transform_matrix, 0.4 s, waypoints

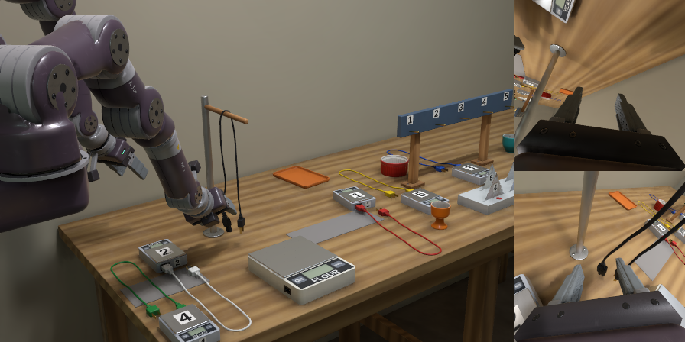R 545 176 97, 65 50 -57, 75 -51 42, 60. L 410 366 189, 60 30 -74, -45 90 0, 60. Base. Camera -133 -1009 698, 52 78 -34, 82 -57 -4
right matrix: 0.085 0.753 0.653 0.545 0.704 -0.509 0.496 0.176 0.705 0.418 -0.573 0.097; gripper: 0.060
left matrix: -0.662 -0.446 0.602 0.410 -0.333 0.895 0.296 0.366 -0.671 -0.005 -0.741 0.189; gripper: 0.060
base: 0.000 0.000 0.000

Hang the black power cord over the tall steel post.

right matrix: 0.076 0.753 0.653 0.505 0.710 -0.501 0.495 0.144 0.700 0.426 -0.573 0.142
left matrix: -0.662 -0.446 0.602 0.409 -0.333 0.895 0.296 0.366 -0.671 -0.005 -0.741 0.189
